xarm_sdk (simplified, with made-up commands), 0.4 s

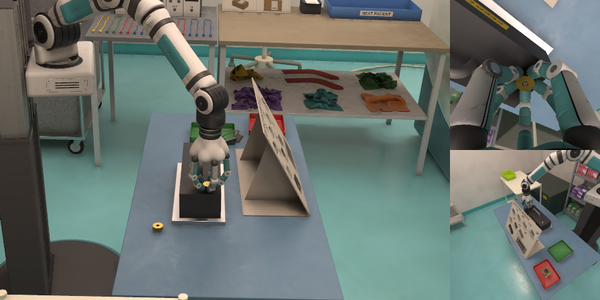R 466 -501 930, -1 0 -100, -47 -88 0, 21, tips 0 -18 145, 18 -6 145, 11 15 145, -11 15 145, -17 -6 145. Base. Camera 204 -1991 1802, 18 87 -45, 98 -18 4
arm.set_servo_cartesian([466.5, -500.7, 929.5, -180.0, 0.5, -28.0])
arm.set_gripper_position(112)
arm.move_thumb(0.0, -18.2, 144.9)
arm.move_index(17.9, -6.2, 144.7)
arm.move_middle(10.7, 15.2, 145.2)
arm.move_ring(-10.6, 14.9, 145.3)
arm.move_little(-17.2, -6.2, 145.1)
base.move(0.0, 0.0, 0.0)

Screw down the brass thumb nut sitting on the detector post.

arm.set_servo_cartesian([467.7, -500.7, 931.2, -179.9, 0.4, -76.9])
arm.set_gripper_position(32)
arm.move_thumb(0.0, 1.3, 132.4)
arm.move_index(-7.2, 3.8, 126.7)
arm.move_middle(-3.7, -8.6, 126.2)
arm.move_ring(3.4, -9.0, 126.3)
arm.move_little(9.4, 2.9, 125.5)
base.move(0.0, -0.1, 0.0)
